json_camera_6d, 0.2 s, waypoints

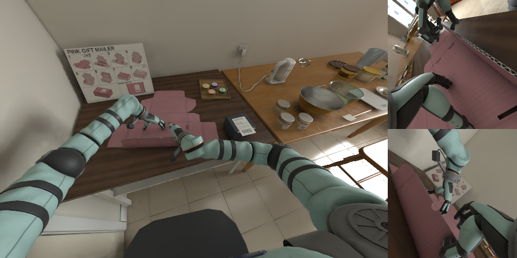R -96 29 617, -24 26 93, -44 -89 13, 27, tips 12 13 90, 13 68 91, 5 37 63. L -216 -2 697, -25 54 81, -94 6 -33, 81, tips 13 11 103, 18 -89 104, 3 -90 105. Base. Head -11 43. Camera 580, 3 -61 -79
{"right": {"position": [-0.096, 0.029, 0.617], "rotation": [-0.865, 0.377, -0.331, -0.439, -0.888, 0.135], "gripper": 0.027, "thumb": [0.012, 0.013, 0.090], "index": [0.013, 0.068, 0.091], "middle": [0.005, 0.037, 0.063]}, "left": {"position": [-0.216, -0.002, 0.697], "rotation": [0.220, 0.842, -0.493, -0.944, 0.056, -0.326], "gripper": 0.081, "thumb": [0.013, 0.011, 0.103], "index": [0.018, -0.089, 0.104], "middle": [0.003, -0.090, 0.105]}, "base": [0.000, 0.000, 0.000], "head": [-0.191, 0.757]}

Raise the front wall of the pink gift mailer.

{"right": {"position": [-0.099, 0.012, 0.641], "rotation": [-0.843, 0.412, -0.347, -0.496, -0.845, 0.202], "gripper": 0.026, "thumb": [0.010, 0.013, 0.090], "index": [0.013, 0.068, 0.092], "middle": [0.005, 0.037, 0.062]}, "left": {"position": [-0.221, 0.008, 0.705], "rotation": [0.212, 0.834, -0.509, -0.934, 0.020, -0.356], "gripper": 0.081, "thumb": [0.013, 0.010, 0.103], "index": [0.018, -0.089, 0.104], "middle": [0.008, -0.087, 0.107]}, "base": [0.000, 0.000, 0.000], "head": [-0.189, 0.757]}
